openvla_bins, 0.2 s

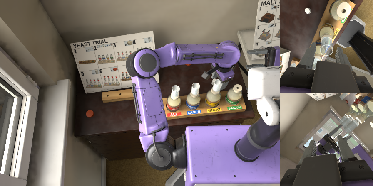R 477 -144 1061, -99 5 10, 9 89 45, 57. L 345 -50 1076, 12 46 88, 34 82 -47, 53. Base. Camera 1193, -11 -46 -88

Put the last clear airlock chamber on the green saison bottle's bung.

128 128 128 128 128 128 153 113 112 117 127 123 119 157 128 128 128
